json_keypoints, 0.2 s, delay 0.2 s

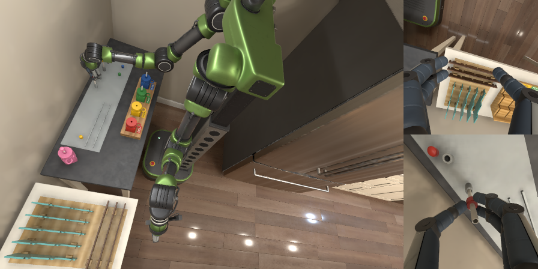R 643 -105 951, -7 3 -100, -90 44 8, 9, tips 0 -14 145, 12 12 147, -12 12 146. L 117 632 1151, 0 0 -100, -22 97 0, 70, tips 0 44 146, 12 -43 147, -12 -43 147. Base. Camera 213 655 2012, -24 -46 -85, -94 -13 33
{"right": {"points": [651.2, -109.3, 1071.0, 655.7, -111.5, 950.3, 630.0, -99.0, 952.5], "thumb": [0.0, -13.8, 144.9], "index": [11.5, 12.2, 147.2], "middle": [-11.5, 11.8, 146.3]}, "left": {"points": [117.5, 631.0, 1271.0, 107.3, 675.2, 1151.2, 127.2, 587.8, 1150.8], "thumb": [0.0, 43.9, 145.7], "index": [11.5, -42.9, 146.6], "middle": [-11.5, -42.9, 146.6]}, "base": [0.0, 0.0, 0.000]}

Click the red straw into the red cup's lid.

{"right": {"points": [651.1, -109.2, 1072.1, 651.8, -109.5, 951.7, 633.9, -100.8, 953.3], "thumb": [0.0, -8.2, 142.8], "index": [11.5, 5.2, 144.2], "middle": [-11.5, 8.2, 144.7]}, "left": {"points": [117.2, 631.0, 1271.1, 107.0, 675.4, 1151.2, 127.1, 587.6, 1150.9], "thumb": [0.0, 44.1, 145.9], "index": [11.5, -43.3, 146.6], "middle": [-11.5, -43.3, 146.6]}, "base": [-0.1, 0.1, 0.000]}
